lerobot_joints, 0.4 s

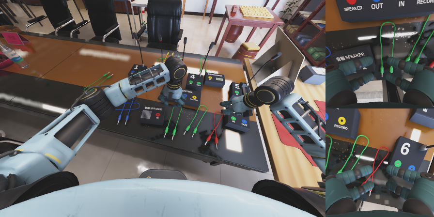R joints 7 61 -5 128 59 -96 125, 426 -320 131, 29 1 -96, 1 -100 0, 24, tips 19 -20 109, 19 20 109, -19 20 109, -19 -20 109. L joints 68 5 -70 79 64 -102 138, 471 -35 115, 0 0 -100, -31 -95 0, 24, tips 19 20 109, 19 -20 109, -19 -20 109, -19 20 109. Torso joints 652. Base. Head 2 56. Camera 124 -2 581, 56 2 -83, 3 -100 0
{"right_j1.pos": 7.3, "right_j2.pos": 61.5, "right_j3.pos": -5.2, "right_j4.pos": 128.4, "right_j5.pos": 58.6, "right_j6.pos": -95.6, "right_j7.pos": 124.9, "right_grip.pos": 21, "right_thumb_x.pos": 18.6, "right_thumb_y.pos": -20.3, "right_thumb_z.pos": 108.8, "right_index_x.pos": 18.6, "right_index_y.pos": 19.6, "right_index_z.pos": 109.0, "right_middle_x.pos": -18.6, "right_middle_y.pos": 20.1, "right_middle_z.pos": 109.1, "right_ring_x.pos": -18.6, "right_ring_y.pos": -19.6, "right_ring_z.pos": 109.0, "left_j1.pos": 67.7, "left_j2.pos": 5.0, "left_j3.pos": -69.9, "left_j4.pos": 78.6, "left_j5.pos": 64.0, "left_j6.pos": -101.9, "left_j7.pos": 138.5, "left_grip.pos": 22, "left_thumb_x.pos": 18.6, "left_thumb_y.pos": 20.2, "left_thumb_z.pos": 109.3, "left_index_x.pos": 18.6, "left_index_y.pos": -20.1, "left_index_z.pos": 109.1, "left_middle_x.pos": -18.6, "left_middle_y.pos": -20.1, "left_middle_z.pos": 109.1, "left_ring_x.pos": -18.6, "left_ring_y.pos": 20.0, "left_ring_z.pos": 109.1, "t1.pos": 652.5, "forward.pos": 0.0, "left.pos": 0.0, "turn_left.pos": 0.0, "pan.pos": 2.0, "tilt.pos": 55.7}

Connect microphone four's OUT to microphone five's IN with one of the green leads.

{"right_j1.pos": 7.2, "right_j2.pos": 61.5, "right_j3.pos": -5.2, "right_j4.pos": 128.3, "right_j5.pos": 58.6, "right_j6.pos": -95.5, "right_j7.pos": 124.8, "right_grip.pos": 21, "right_thumb_x.pos": 18.6, "right_thumb_y.pos": -20.4, "right_thumb_z.pos": 108.9, "right_index_x.pos": 18.6, "right_index_y.pos": 19.8, "right_index_z.pos": 109.2, "right_middle_x.pos": -18.6, "right_middle_y.pos": 19.8, "right_middle_z.pos": 109.2, "right_ring_x.pos": -18.6, "right_ring_y.pos": -19.8, "right_ring_z.pos": 109.1, "left_j1.pos": 67.8, "left_j2.pos": 4.8, "left_j3.pos": -69.9, "left_j4.pos": 78.4, "left_j5.pos": 64.0, "left_j6.pos": -101.9, "left_j7.pos": 138.4, "left_grip.pos": 21, "left_thumb_x.pos": 18.6, "left_thumb_y.pos": 19.8, "left_thumb_z.pos": 109.5, "left_index_x.pos": 18.6, "left_index_y.pos": -20.3, "left_index_z.pos": 109.2, "left_middle_x.pos": -18.6, "left_middle_y.pos": -20.3, "left_middle_z.pos": 109.3, "left_ring_x.pos": -18.6, "left_ring_y.pos": 20.2, "left_ring_z.pos": 109.2, "t1.pos": 652.5, "forward.pos": 30.4, "left.pos": 53.5, "turn_left.pos": -10.8, "pan.pos": 2.0, "tilt.pos": 55.7}
